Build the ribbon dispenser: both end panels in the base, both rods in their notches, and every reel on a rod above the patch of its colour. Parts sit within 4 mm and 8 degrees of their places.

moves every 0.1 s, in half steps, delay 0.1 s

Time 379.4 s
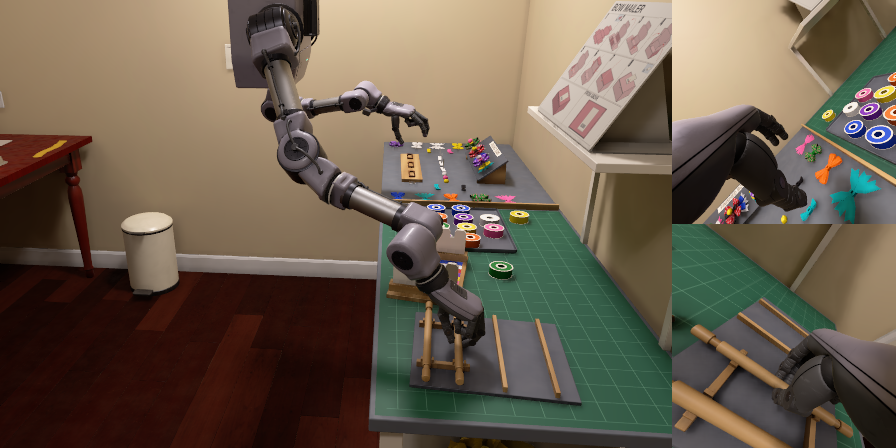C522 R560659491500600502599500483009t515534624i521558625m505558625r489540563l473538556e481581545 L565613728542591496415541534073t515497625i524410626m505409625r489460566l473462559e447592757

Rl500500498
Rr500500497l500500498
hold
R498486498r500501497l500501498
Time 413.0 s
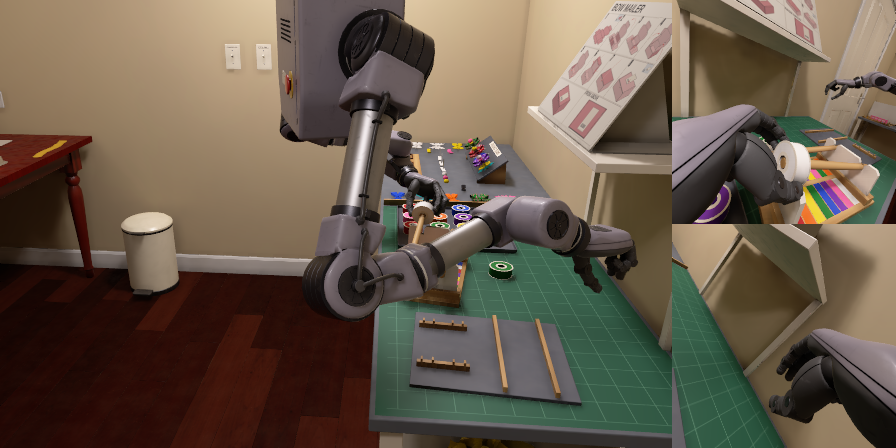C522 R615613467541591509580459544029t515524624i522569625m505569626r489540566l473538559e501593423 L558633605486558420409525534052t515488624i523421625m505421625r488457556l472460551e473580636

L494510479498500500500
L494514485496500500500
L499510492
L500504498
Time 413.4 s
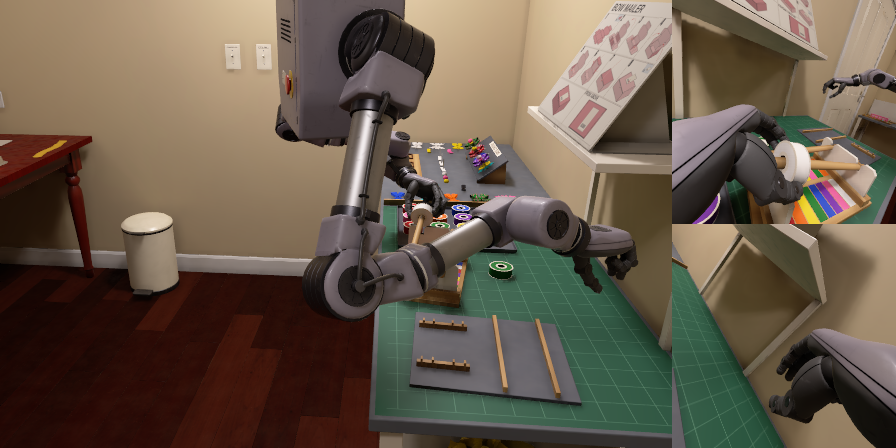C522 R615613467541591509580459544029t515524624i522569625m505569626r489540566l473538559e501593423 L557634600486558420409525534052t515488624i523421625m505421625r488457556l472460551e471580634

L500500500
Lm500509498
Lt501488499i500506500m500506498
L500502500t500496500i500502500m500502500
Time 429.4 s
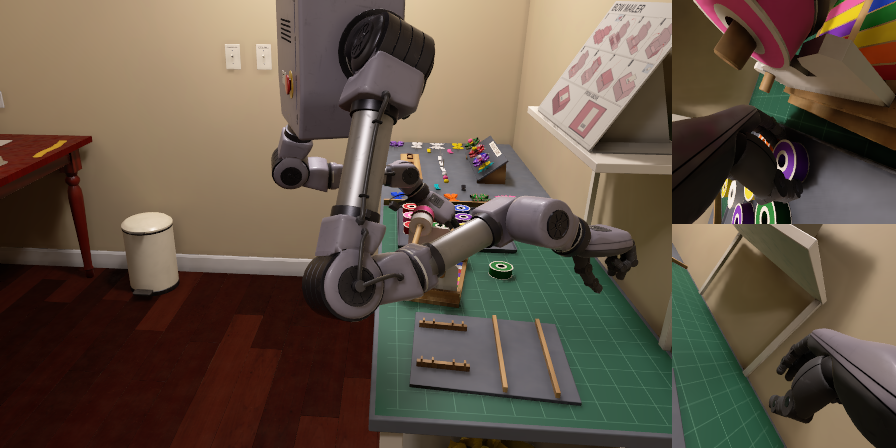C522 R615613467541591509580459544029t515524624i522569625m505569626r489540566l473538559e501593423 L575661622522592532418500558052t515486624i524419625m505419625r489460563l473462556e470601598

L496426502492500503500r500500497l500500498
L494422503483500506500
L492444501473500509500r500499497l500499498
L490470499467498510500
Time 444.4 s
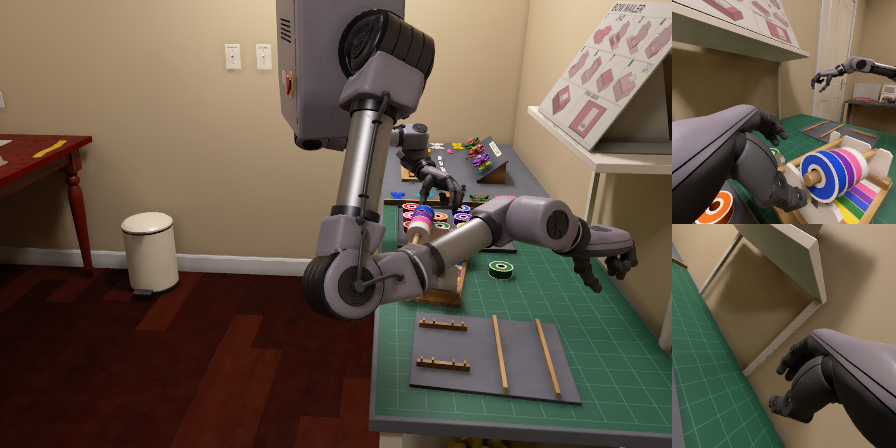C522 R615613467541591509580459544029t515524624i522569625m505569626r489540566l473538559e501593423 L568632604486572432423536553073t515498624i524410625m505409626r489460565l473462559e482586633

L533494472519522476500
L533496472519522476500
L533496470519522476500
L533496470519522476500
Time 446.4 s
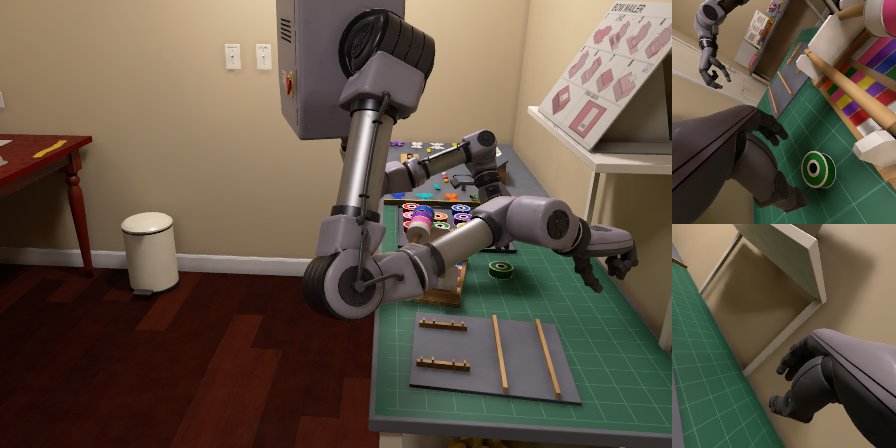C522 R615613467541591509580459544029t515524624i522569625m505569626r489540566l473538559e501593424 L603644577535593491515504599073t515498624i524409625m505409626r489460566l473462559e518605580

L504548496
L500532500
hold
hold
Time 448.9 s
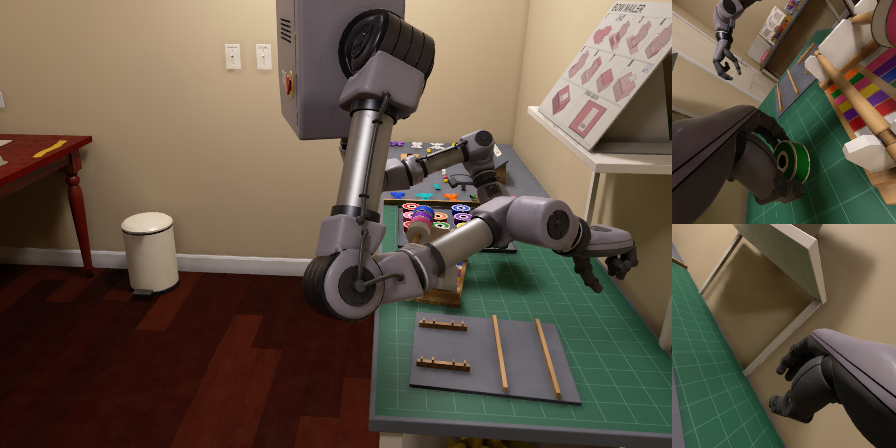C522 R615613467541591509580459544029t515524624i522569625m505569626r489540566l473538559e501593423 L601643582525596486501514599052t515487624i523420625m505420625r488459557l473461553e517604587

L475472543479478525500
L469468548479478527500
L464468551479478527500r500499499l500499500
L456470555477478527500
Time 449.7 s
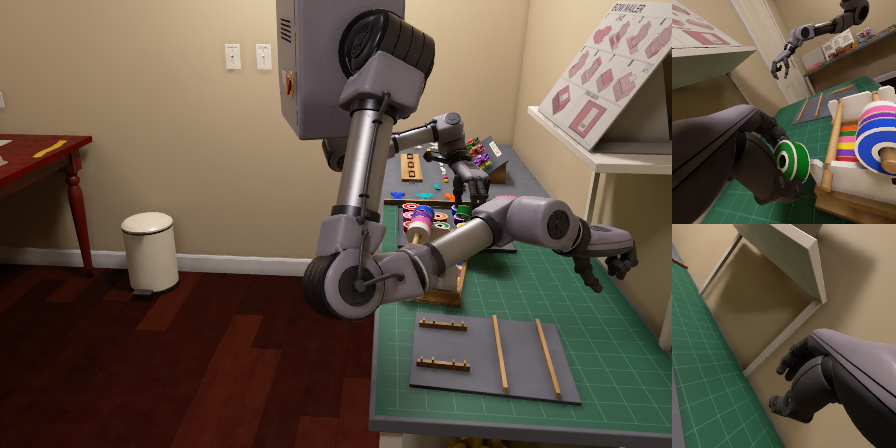C522 R615613467541591510580459544029t515524624i522569625m505569626r489540566l473538559e501592423 L584631601498592460461536585052t515487624i523420625m505420625r488457555l472460551e501595621

L448506536477476525500
L455508529477476525500
L459508527477476527500
L465506524479478527500
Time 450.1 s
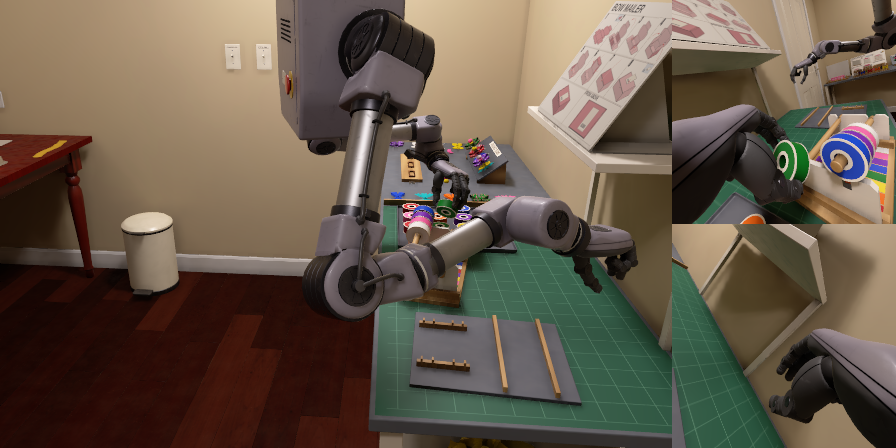C522 R615613467541591509580459544029t515524624i522569625m505569626r489540566l473538559e501592423 L574631608492584447443540572052t515487624i523420625m505420625r488457555l472460551e490588632

L468504522479478527500
L472504519479478527500
L474504519481478526500
L476502519481478526500
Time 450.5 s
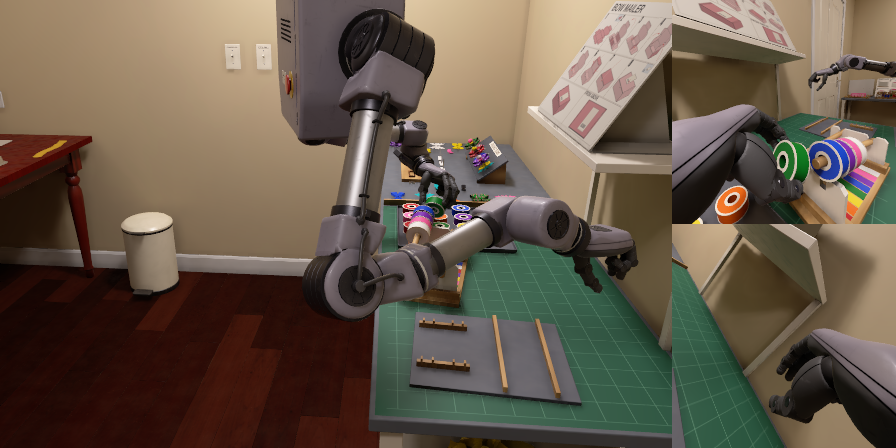C522 R615613467541591509580459544029t515524624i522569625m505569626r489540566l473538559e501593423 L566632613487571431423537553052t515487624i523420625m505420625r488457555l472460551e484583636

L480500518481480524500
L486498516482482520500
L489500511488488516500
L494500505493494509500
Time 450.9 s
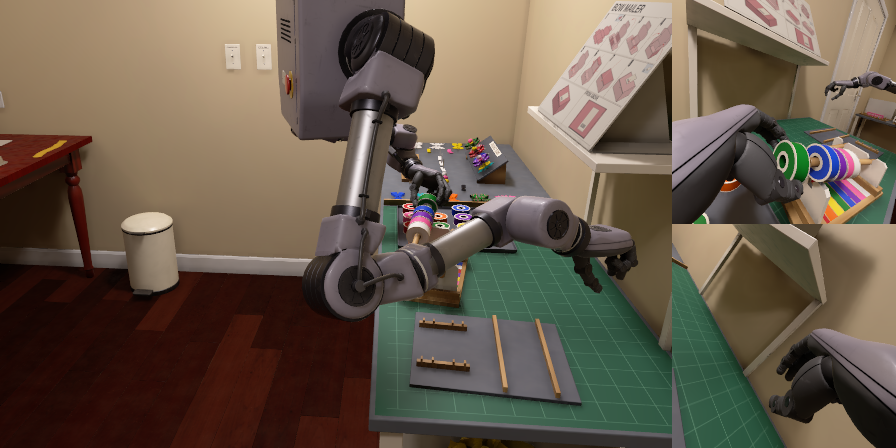C522 R615613467541591509580459544029t515524624i522569625m505569626r489540566l473538559e501593423 L562632616486559420411528536052t515487624i523420625m505420625r488457555l472460551e480579639

hold
hold
hold
L496502482
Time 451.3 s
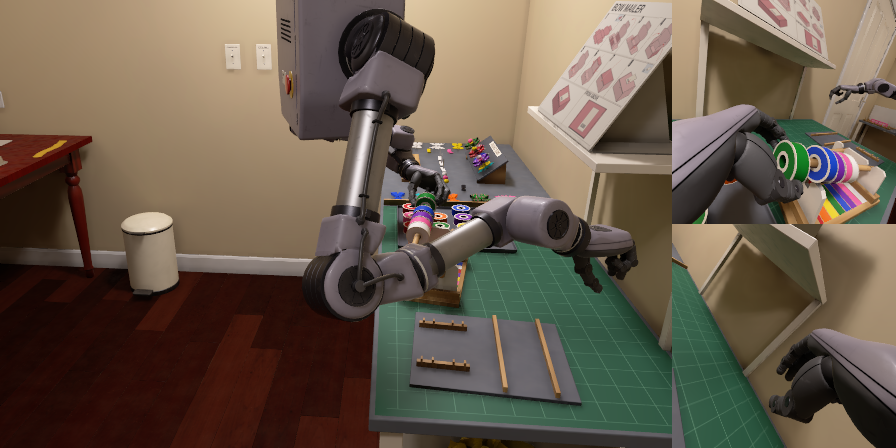C522 R615613467541591509580459544029t515524624i522569625m505569626r489540566l473538559e501593423 L561632617486555418409526533052t515487624i523420625m505420625r488457555l472460551e479579639

L492506465500502500500
L489508459500502502500
L492508469
L493506475
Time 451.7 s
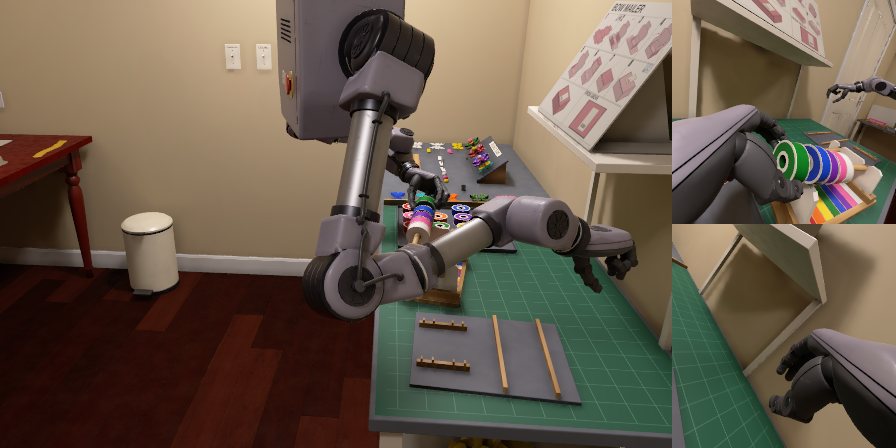C522 R615613467541591509580459544029t515524624i522569625m505569626r489540566l473538559e501593423 L560633611485555418409525534052t515487624i523420625m505420625r488457555l472460551e477580638

L493504475
L491496473504500498500
L491492477506500497500
L492492481
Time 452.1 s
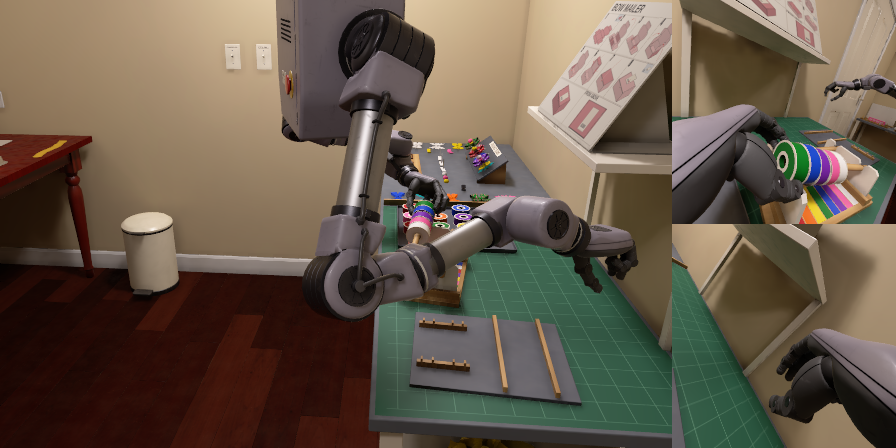C522 R615613467541591509580459544029t515524624i522569625m505569626r489540566l473538559e501593423 L559633606485556418409525534052t515487624i523420625m505420625r488457555l472460551e474580636

L494500479
L494508481498500500500
L496512484496500500500
L497508492
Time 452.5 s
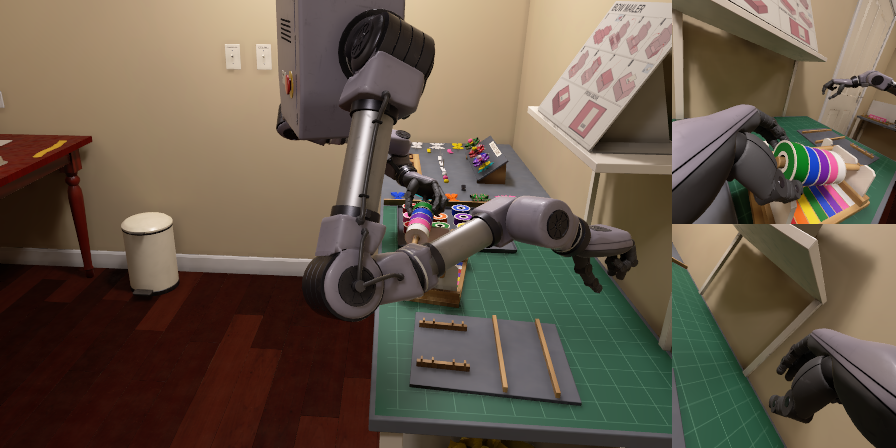C522 R615613467541591509580459544029t515524624i522569625m505569626r489540566l473538559e501593423 L557633602486558419410525534052t515487624i523420625m505420625r488457555l472460551e471580635

hold
L500500500
hold
Lt501489499i500506500m500506499
L500502500t500496500i500502500m500502500
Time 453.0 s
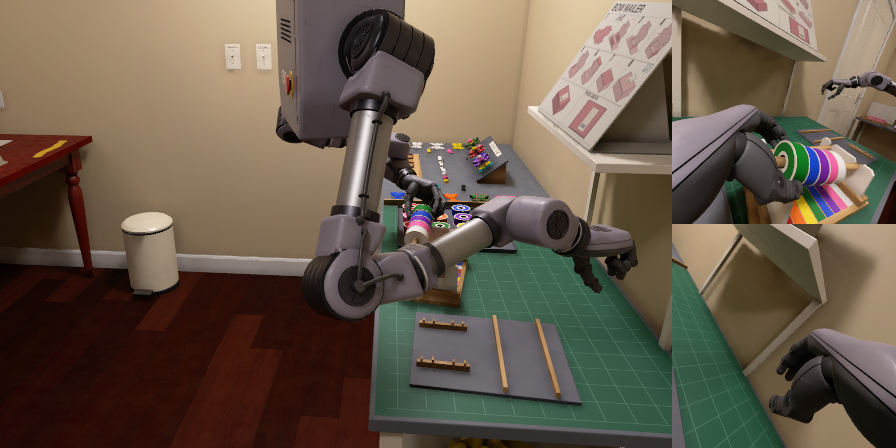C522 R615613467541591509580459544029t515524624i522569625m505569626r489540566l473538559e501593423 L557634600485557419409526534052t515487624i523420625m505420625r488457555l472460551e471581634

Lt500501500i500499500m500499500
hold
Li500499500m500499500
Lt500501500i500499500m500499500
L501500506t500503500i500497500m500497500
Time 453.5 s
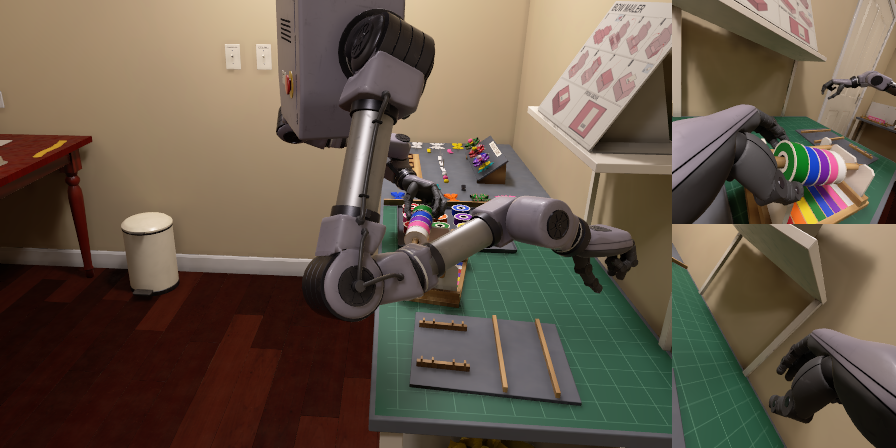C522 R615613467541591509580459544029t515524624i522569625m505569626r489540566l473538559e501593423 L557634600485557419409526534056t515489624i524419625m505418625r488457555l472460551e471581634

L509496527t500507500i501494500m500493500r500501503l500501502
L518492552502500500500t500508500i501492500m500492500r500501505l500501504
L530490565514502496500r500501505l500501504
L535494558523504491500t500502500r500501506l500501505
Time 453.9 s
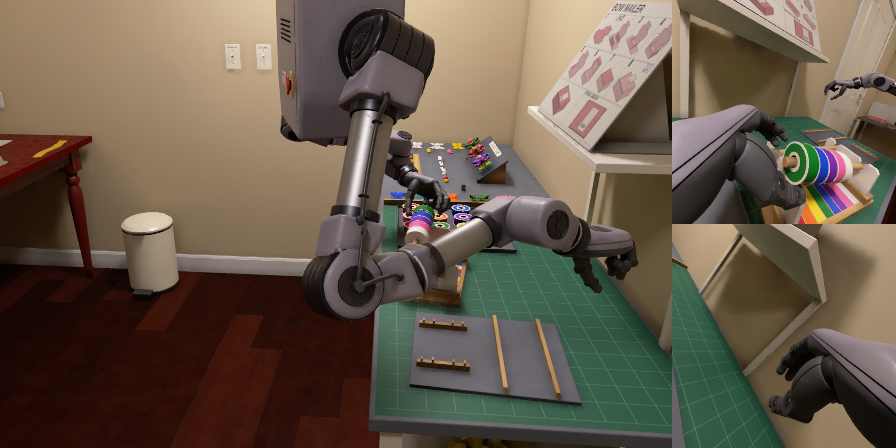C522 R615613467541591509580459544029t515524624i522569625m505569626r489540566l473538559e501593423 L558634606486557419409525534068t515495624i524413625m505412625r488458558l472461553e474580636

L537500544531504486500r500501505
L536504530534504484500r500501504l500501503
L535506524536506484500l500501502
L535506524536506484500r500500501
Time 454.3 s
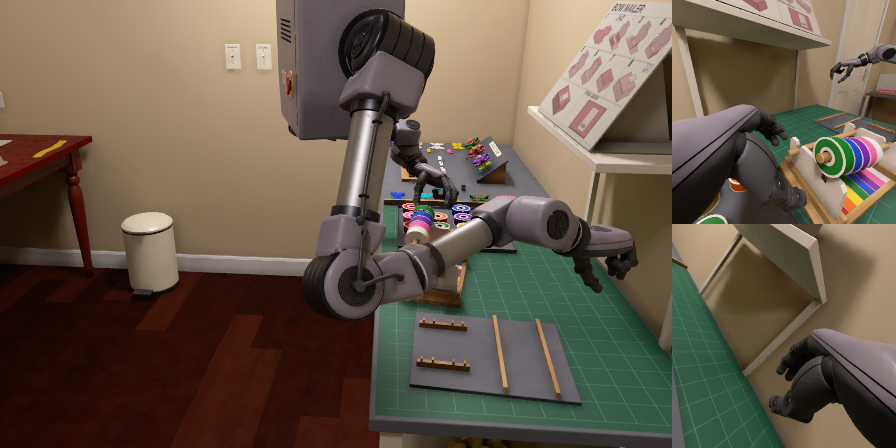C522 R615613467541591509580459544029t515524624i522569625m505569626r489540566l473538559e501593423 L567634617490575435413525543073t515497624i524410625m505409625r489460565l473462558e479579639

L537506524536506484500r500500501
L535506524536506484500
L535508524536504484500
L535508524536504484500
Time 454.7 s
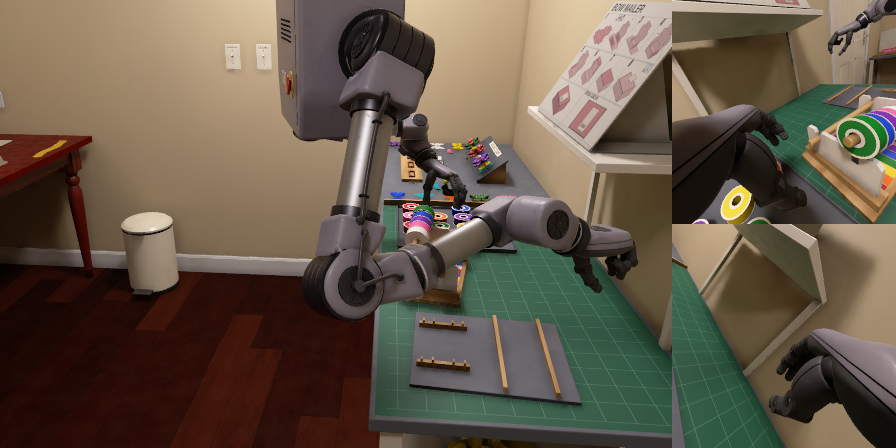C522 R615613467541591509580459544029t515524624i522569625m505569626r489540566l473538559e501593423 L573636622495588454418523552073t515497624i524410625m505409625r489460566l473462559e481581638

L533508522536506484500
L533508522536506484500
L533508524536506484500
L535508524536506484500
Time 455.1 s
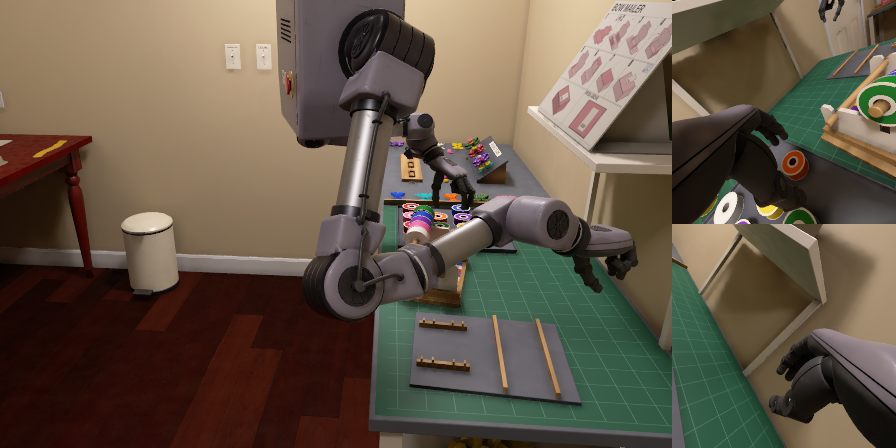C522 R615613467541591509580459544029t515524624i522569625m505569626r489540566l473538559e501593423 L582638629506598481423517561073t515497624i524410625m505409625r489460566l473462559e484584634

L535510522534504484500
L533510522536504484500
L533510522536506484500
L533512524536506484500
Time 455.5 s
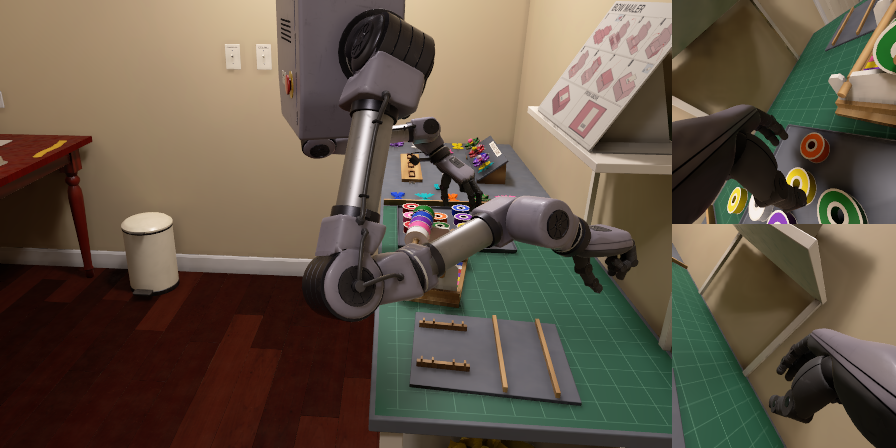C522 R615613467541591509580459544029t515524624i522569625m505569626r489540566l473538559e501593423 L588640634516599502426510566073t515497624i524410625m505409625r489460566l473462559e487590628

L533524522535504486500
L528536519531504488500
L517546512519504492500
L507548505
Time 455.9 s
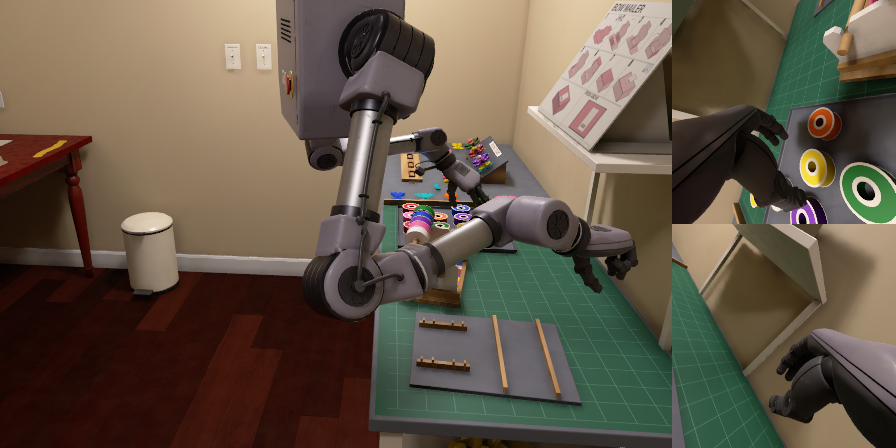C522 R615613467541591509580459544029t515524624i522569625m505569626r489540566l473538559e501593423 L596646640527593526430501571073t515497624i524410625m505409625r489460566l473462559e491596620

L498532500
hold
hold
hold
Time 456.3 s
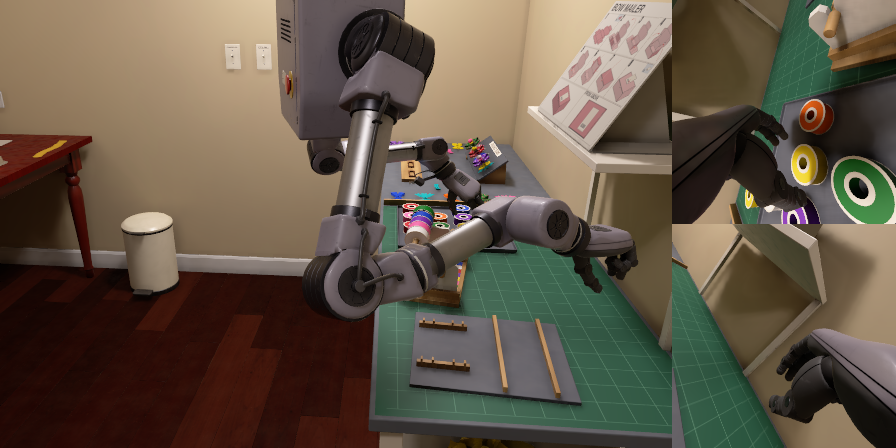C522 R615613467541591509580459544029t515524624i522569625m505569626r489540566l473538559e501593423 L596651640528592527430500571073t515497624i524410625m505409625r489460566l473462559e493598617

L500520500
L500540500500498500500t500498500i500502500m500502500
L500550500t500495500i499506500m500505500
L502544500t500491500i499509500m500508500
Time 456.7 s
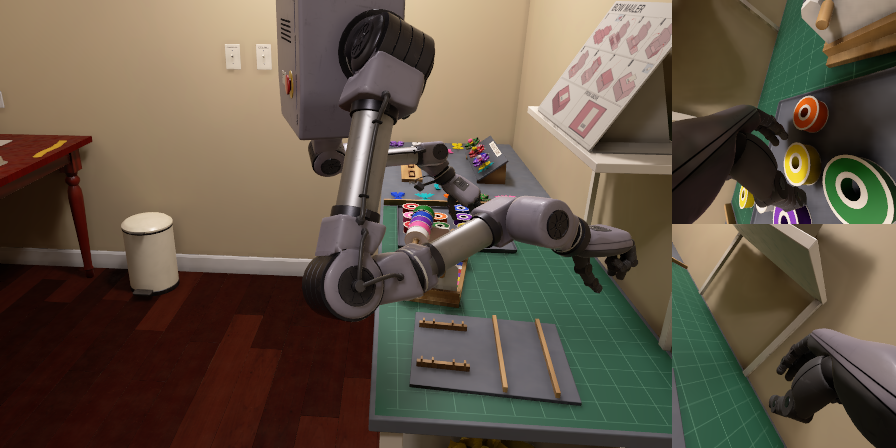C522 R615613467541591509580459544029t515524624i522569625m505569626r489540566l473538559e501593423 L596656640528592527429500571071t515496624i524411625m505410625r489460566l473462559e494599615

L502526500t500490500i499510500m500510500
Lt500489500m500511500
Lt500501500i500505500m500505500
L498500500t501498500i500501500m500500499
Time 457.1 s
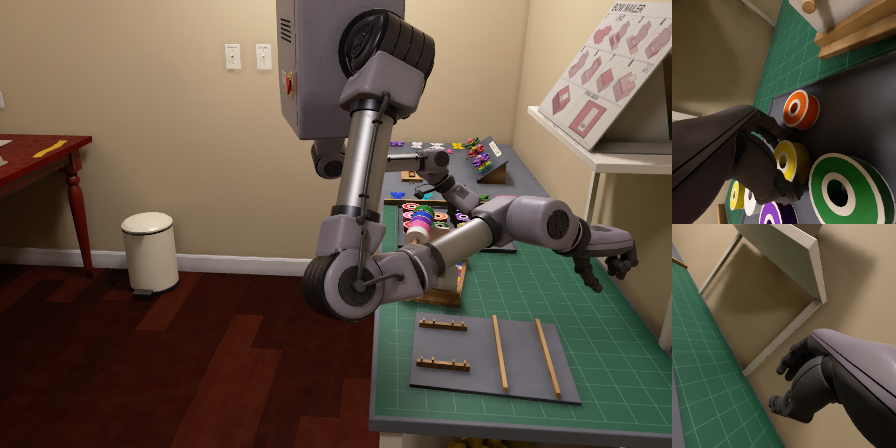C522 R615613467541591509580459544029t515524624i522569625m505569626r489540566l473538559e501593423 L596661640528592528429500571053t514488625i523420625m505420626r489460566l473462559e496600613

Lt501492499i500503500m500502499r500500498l500500499
Lt501484499i500505500m500504499r500500497l500500497
L500496500i500506499m500506499r500500497
L500472502t501485499i499509499m500508499r500500497l500500497
L498444500r500500497l500500498
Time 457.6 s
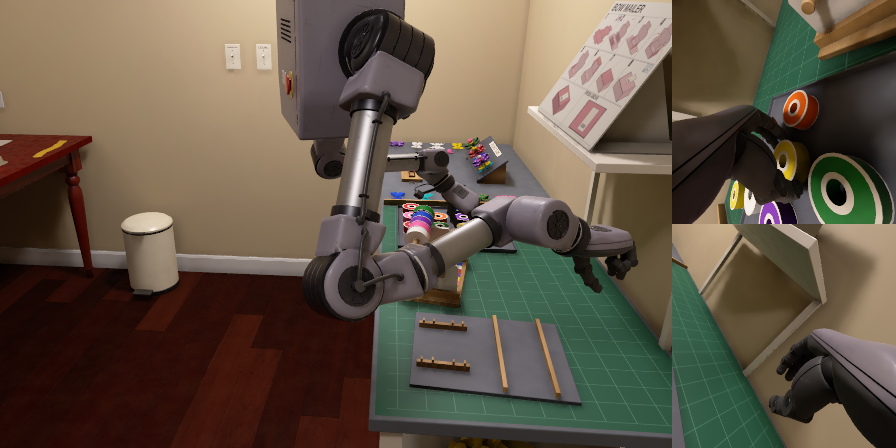C522 R615613467541591509580459544029t515524624i522569625m505569626r489540566l473538559e501593423 L596661640528592528429500571052t515487624i523420626m505420625r489460563l473462557e495600613

L487422493493498505500t501485498r500500497l500500498
L472418483483498508500r500500497l500500498
L457436473473496511500
L446460466467496514500r500499497l500499498
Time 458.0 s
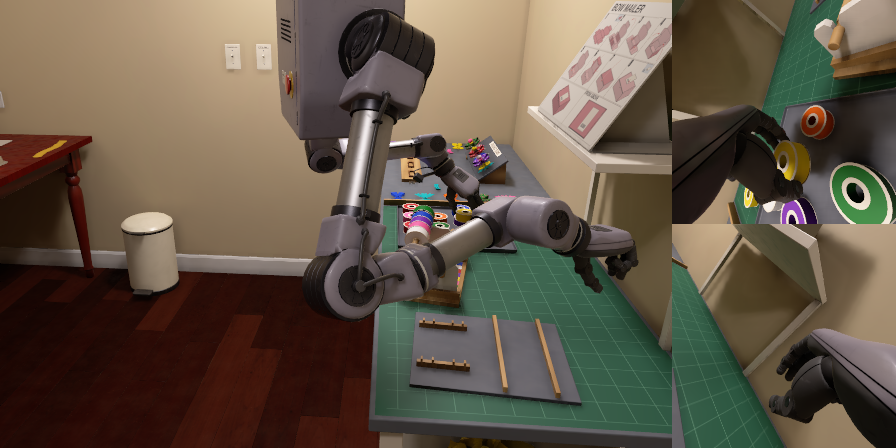C522 R615613467541591509580459544029t515524624i522569625m505569626r489540566l473538559e501593423 L593647638525594523429502570052t514487625i523421625m505421625r489460560l473462554e490596620

L444472464464494516500
L446476466464494516500
L450478470463494514500r500499499l500499499
L452480471463494514500
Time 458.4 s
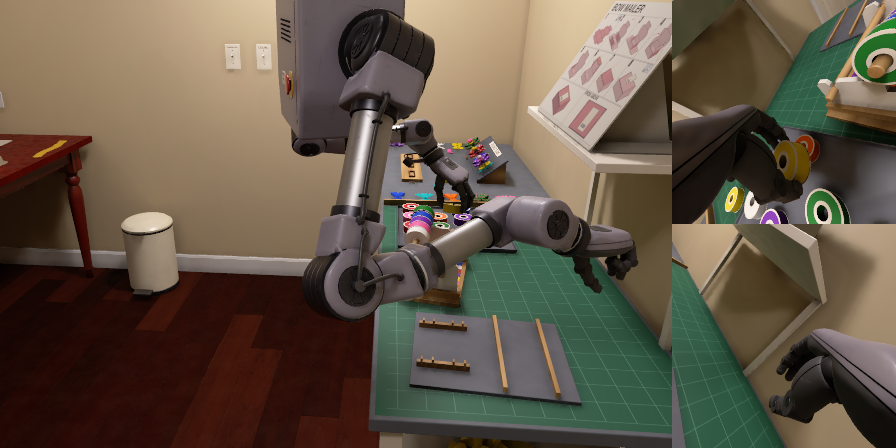C522 R615613467541591509580459544029t515524624i522569625m505569626r489540566l473538559e501593423 L582640631515599502425510566052t514487624i523421625m505421625r488459557l473462552e480587630

L457484475463494514500
L463486478463496514500r500499499l500499499
L467486480464496516500
L470486483464494516500
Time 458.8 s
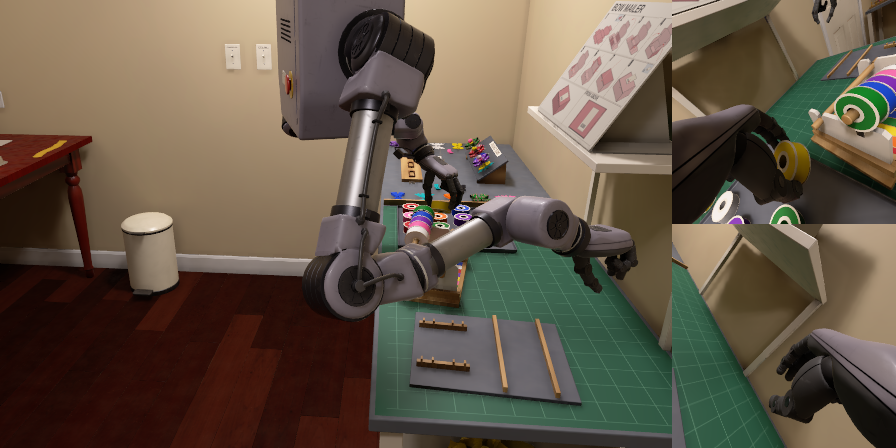C522 R615613467541591509580459544029t515524624i522569625m505569626r489540566l473538559e501593423 L573636625506598480422517560052t514487624i523421625m505421625r488458556l472461552e474577639

L472490487464494516500
L475494489464494516500
L481494490464494516500
L485496494465494514500
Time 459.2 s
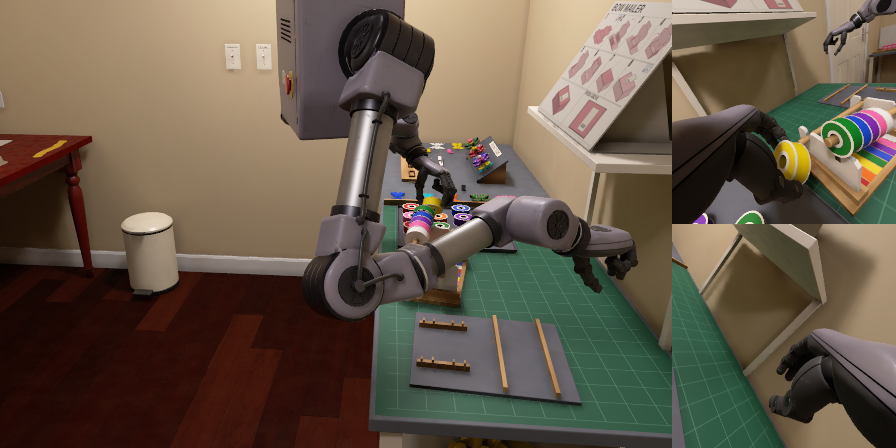C522 R615613467541591509580459544029t515524624i522569625m505569626r489540566l473538559e501593423 L566634620496588453417523550052t514487624i523421625m505421625r488457555l472460551e474572643

L489498495465496514500
L490500497465496514500
L491498495465494514500
L492500497467494514500
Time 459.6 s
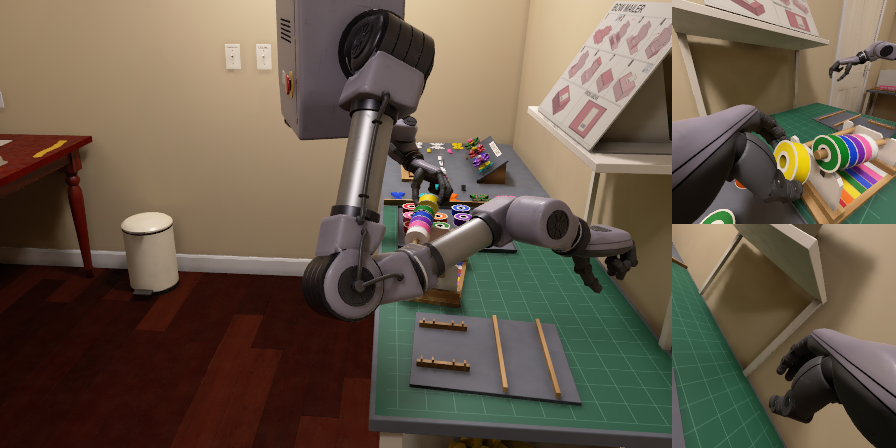C522 R615613467541591509580459544029t515524624i522569625m505569626r489540566l473538559e501593423 L563632618489573432412526541052t514487624i523421625m505421625r488457555l472460551e476575642

L494500497473496513500
L496500498481498510500
hold
hold
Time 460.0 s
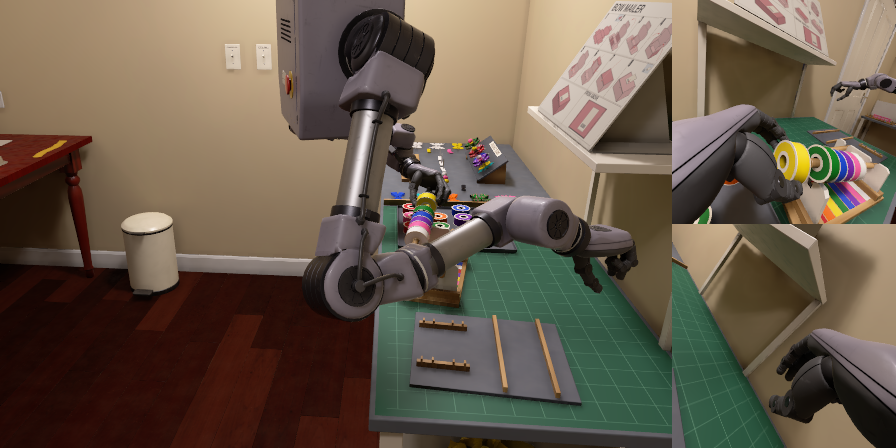C522 R615613467541591509580459544029t515524624i522569625m505569626r489540566l473538559e501593423 L562631617486557419409525533052t514487624i523421625m505421625r488457555l472460551e479578640

L500500498500500500500
L500500498
L500502496
L496506482498500500500
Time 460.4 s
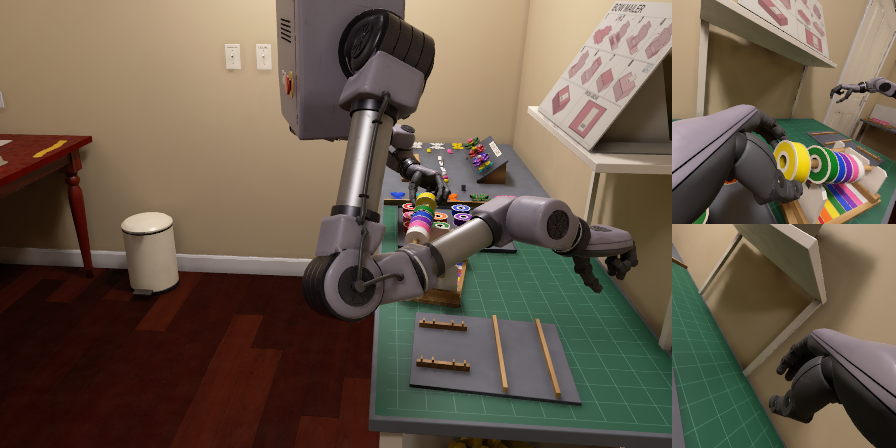C522 R615613467541591509580459544029t515524624i522569625m505569626r489540566l473538559e501593423 L562631617486556418409525533052t514487624i523421625m505421625r488457555l472460551e479579639

L492508465
L490510463
L490508469
L493506475500500498500
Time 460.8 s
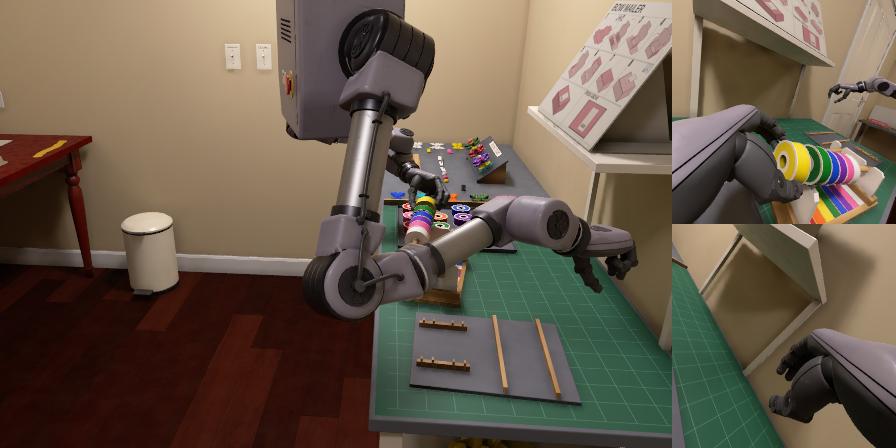C522 R615613467541591509580459544029t515524624i522569625m505569626r489540566l473538559e501593423 L560633611486555418409525533052t514487624i523421625m505421625r488457555l472460551e477580637

L493502473
L491496475502500498500
L491492477506500499500
L492494479
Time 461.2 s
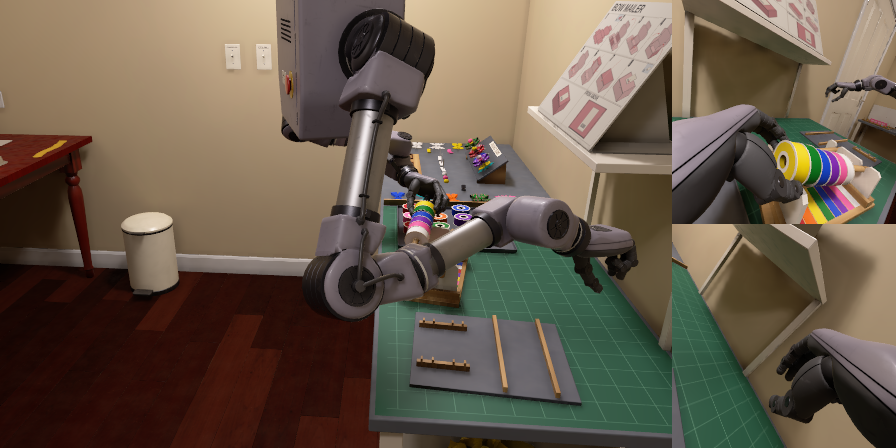C522 R615613467541591509580459544029t515524624i522569625m505569626r489540566l473538559e501593423 L559634606486556418409526533052t514487624i523421625m505421625r488457555l472460551e474580636

L493500477
L494508481498500500500t503485498
L496512484496500500500
L497508492496500500500
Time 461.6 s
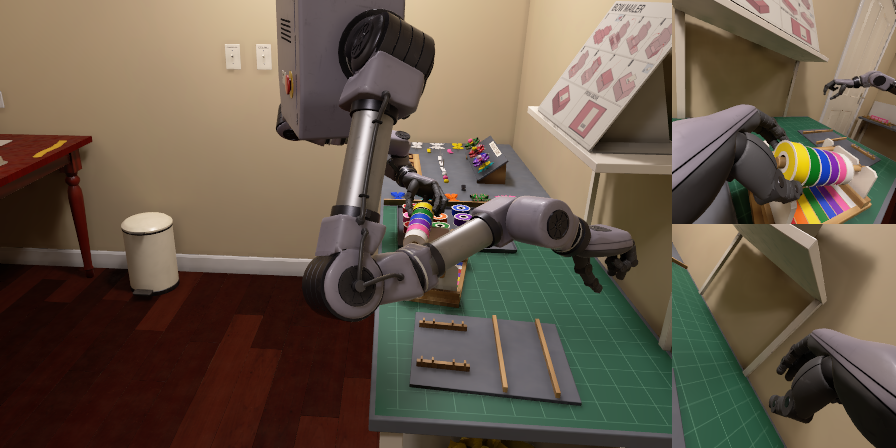C522 R615613467541591509580459544029t515524624i522569625m505569626r489540566l473538559e501593423 L557633601486557419409525533052t514487624i523421625m505421625r488457555l472460551e471580635

hold
hold
hold
hold
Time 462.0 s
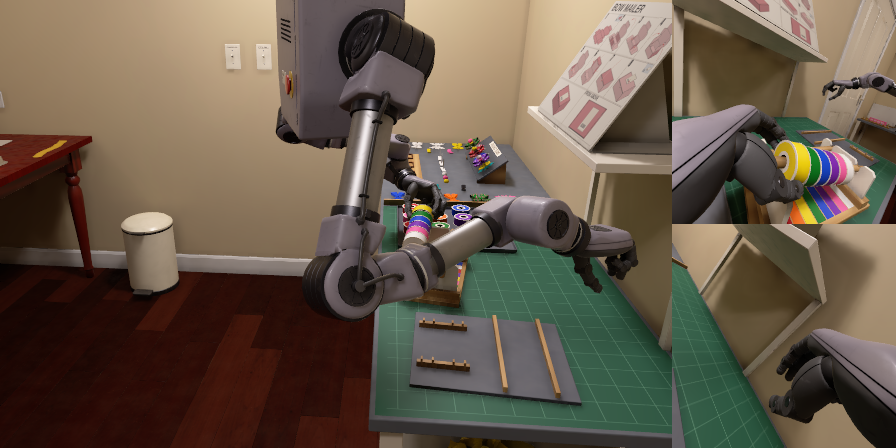C522 R615613467541591509580459544029t515524624i522569625m505569626r489540566l473538559e501593423 L557634600486556418409526533052t515487624i523421625m505421625r488457555l472460551e471581634

hold
hold
hold
hold
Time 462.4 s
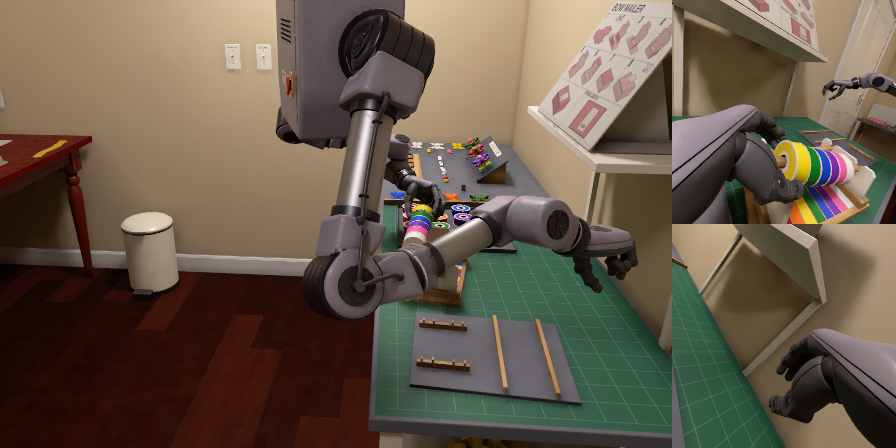C522 R615613467541591509580459544029t515524624i522569625m505569626r489540566l473538559e501593423 L557634600486556418409526533052t515487624i523421625m505421625r488457555l472460551e471581634

hold
hold
hold
Lt501484498
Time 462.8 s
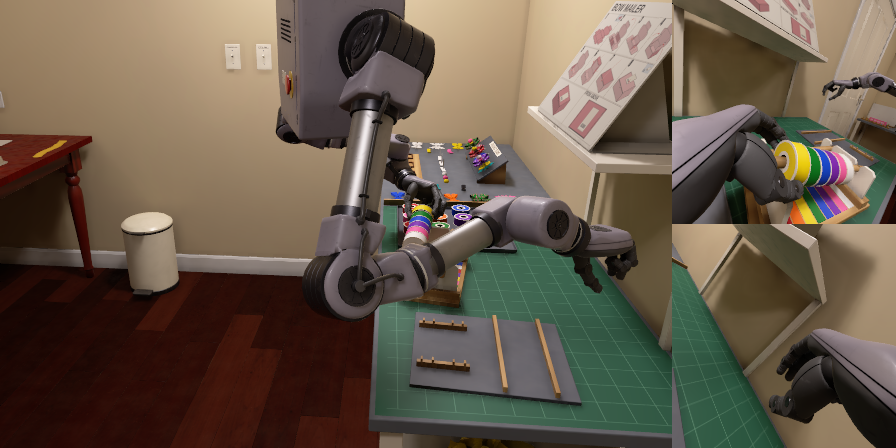C522 R615613467541591509580459544029t515524624i522569625m505569626r489540566l473538559e501593423 L557634600486556418409526533052t515487624i523421625m505421625r488457555l472460551e471581634

Lt500486498i500507499m500506498
L500502500t500494500i500503500m500503500
Lt501500500i500499500m500500501
Lt501500500m500499500
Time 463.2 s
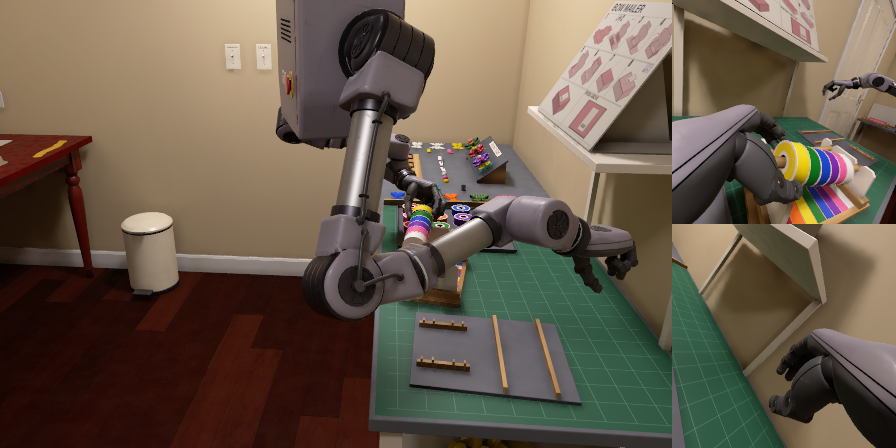C522 R615613467541591509580459544029t515524624i522569625m505569626r489540566l473538559e501593423 L557635600486556418409526533052t514488624i523421625m505421625r488457555l472460551e471581634

Lt501500500i500499500
Lt500501500i500499500m500499499
L500500502t500502500i500498500m500498500
L506496521t500505500i501495500m500493500r500501502l500501501
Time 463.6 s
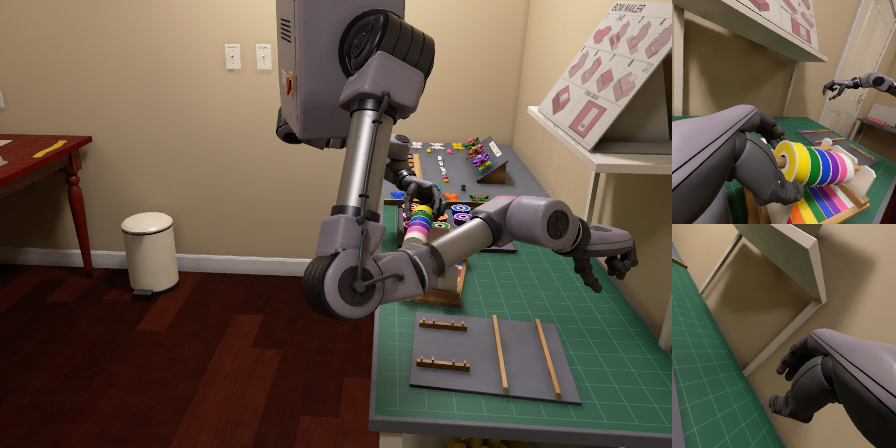C522 R615613467541591509580459544029t515524624i522569625m505569626r489540566l473538559e501593423 L557635600486556418409526533056t515490624i524419625m505419625r488457555l472460551e471581634

L516492549t500508500i501492500m500491500r500501505l500501504
L522492568509502495500t500506500i501492500r500502507l500501504
L524494572521504490500m500496500r500502506l500501505
L522498566529506487500i500498500r500501505l500501504
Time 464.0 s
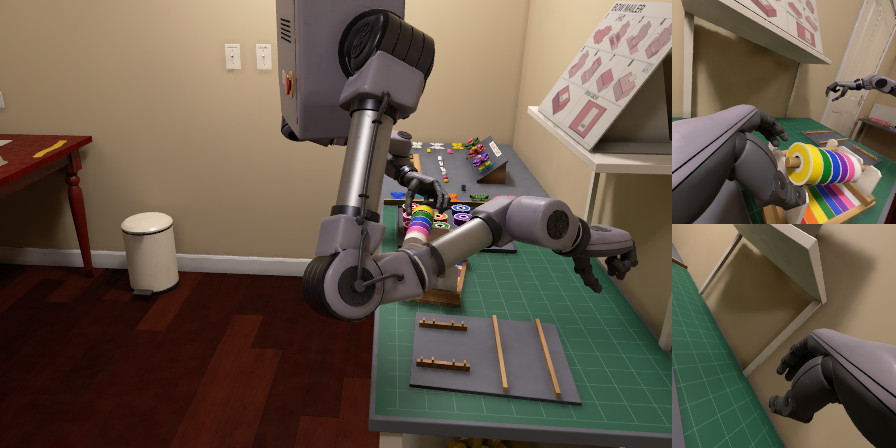C522 R615613467541591509580459544029t515524624i522569625m505569626r489540566l473538559e501593423 L559634609487558419409526534071t515496624i524411626m505411625r488459560l473461554e475580637

L518502554532508484500l500501504
L517506546534508484500r500500502
L517506544536508484500
L517506546536508482500r500500501
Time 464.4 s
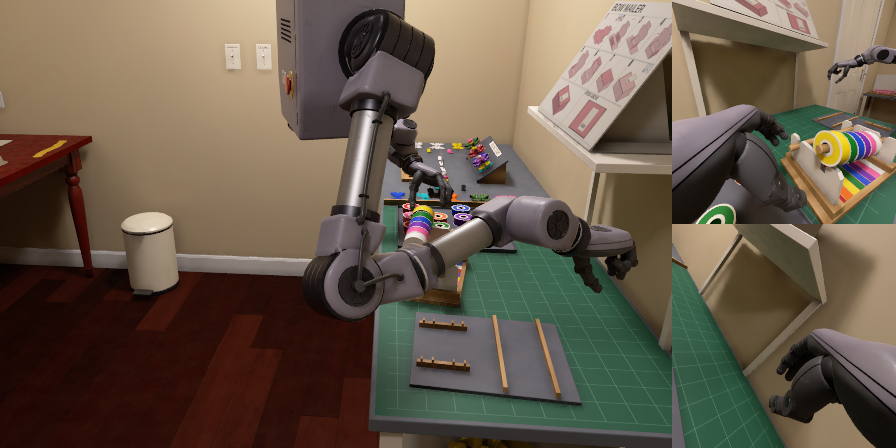C522 R615613467541591509580459544029t515524624i522569625m505569626r489540566l473538559e501593423 L563634620489573432414527543073t515497624i525409626m505409625r489460565l473462559e478576641

L515506547536508482500
L515508545536508484500
L515508545536508484500
L517508544534508482500
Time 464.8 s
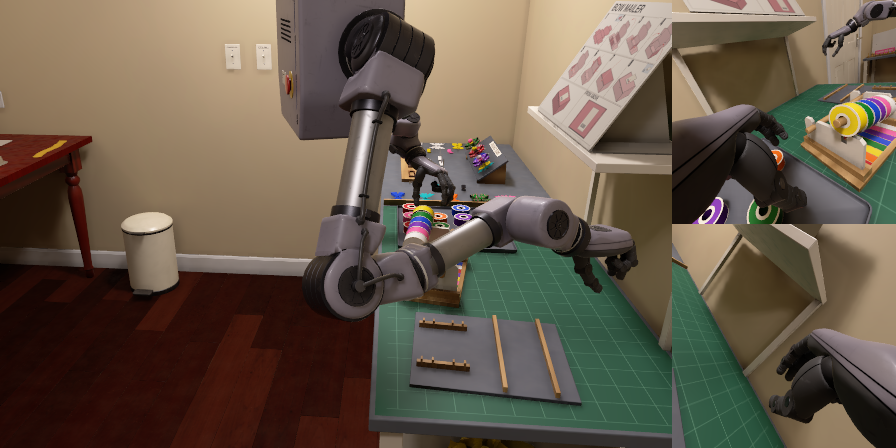C522 R615613467541591509580459544029t515524624i522569625m505569626r489540566l473538559e501593423 L567637632497590457420524555074t515497624i525409626m505409625r489460566l473462559e479573644

L515508547534508482500
L515508547536506482500
L515508545536506484500
L515508545534508484500
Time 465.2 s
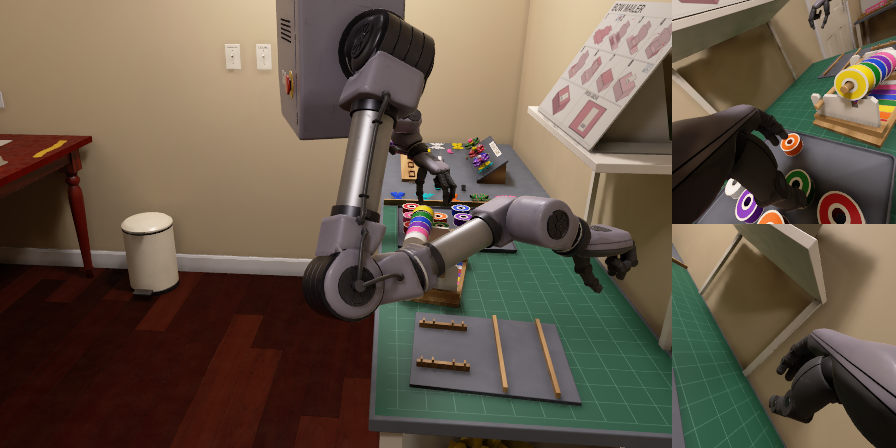C522 R615613467541591509580459544029t515524624i522569625m505569626r489540566l473538559e501593423 L571638642507598480426519565073t515497624i525409626m505409625r489460566l473462559e479572645

L515510545534508482500
L515510547536508482500
L515512545536508482500
L515520543534508484500
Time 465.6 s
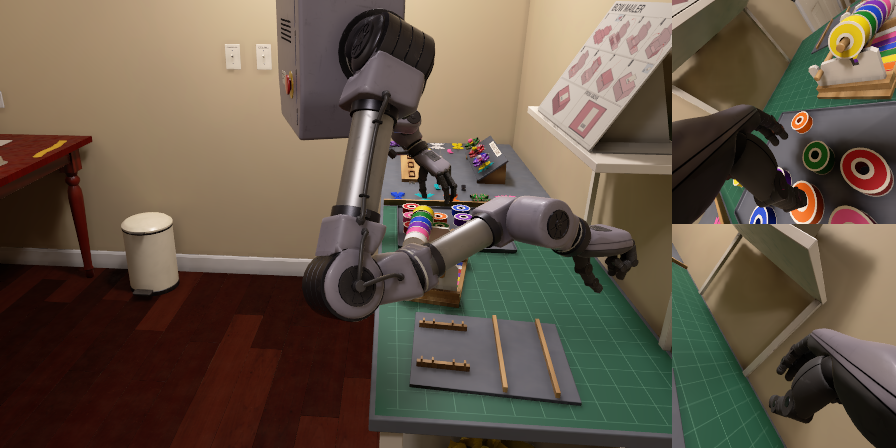C522 R615613467541591509580459544029t515524624i522569625m505569626r489540566l473538559e501593423 L575640653519598504432510573073t515497624i525409626m505409625r489460566l473462559e478572644

L515530541532506484500
L509542529525504489500
L504550514
L500540502
